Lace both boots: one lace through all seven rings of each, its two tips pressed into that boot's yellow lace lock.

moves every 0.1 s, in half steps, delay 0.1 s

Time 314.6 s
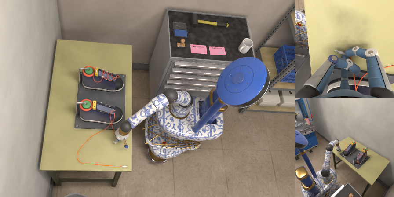C561 R534984423491600502402491520015t500528602i509504634m492504634e601891464

Rt500500498i488496494m512495493
Rm512497493
Ri489499494
Rm512499493
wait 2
R500492500
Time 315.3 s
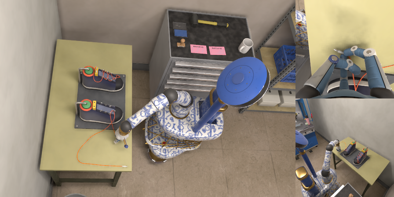C561 R534984423491600502402491520013t500528600i508501634m492501634e601891464

R499478501500494500500
R494454508498476504500
R490432512497456508500
R484414518495436513500
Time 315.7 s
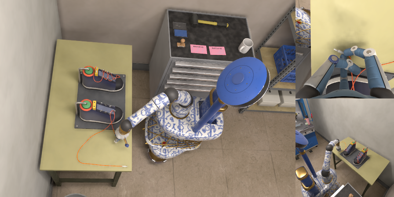C561 R533979423490600500401490512013t500528600i508501634m492501634e603889466

R479406522495418518500
R478404526496410522500
R476406527499408525500
R473414533502410528500
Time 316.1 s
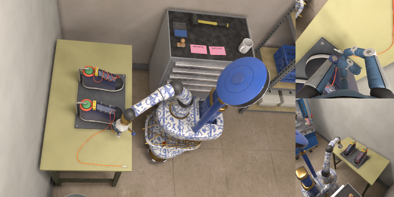C561 R529959428480597488413477457013t500528600i508501634m492501634e609883476

R470426541506412533500
R464444555508412536500
R459460568510414537500
R459476573510426537500
